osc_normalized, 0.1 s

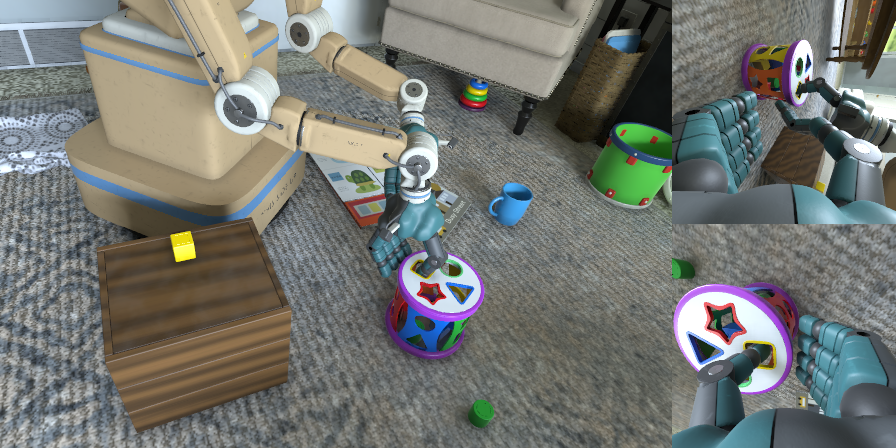R 652 -167 163, 16 -4 -99, -94 29 -17, 39, tips 0 -34 180, 43 31 183, 14 31 183, -14 31 183, -43 31 183. L 606 -6 226, 33 -80 -50, 19 -47 86, 74, tips 0 52 181, 43 -48 184, 14 -48 184, -14 -48 184, -43 -48 184. Camera 684 -884 882, -21 71 -67, 92 37 10

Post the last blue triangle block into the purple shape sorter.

[0.047, -0.018, 0.000, 0.000, 0.000, 0.000, 0.49, 0.000, 0.000, 0.000, 0.000, 0.000, 0.000, 0.000, 0.000, 0.000, 0.000, 0.000, 0.000, 0.000, 0.000, 0.000, 0.000, 0.000, 0.000, 0.000, 0.000, 0.000, 0.05, 0.000, 0.000, 0.000, 0.000, 0.000, 0.000, 0.000, 0.000, 0.000, 0.000, 0.000, 0.000, 0.000, 0.000, 0.000]
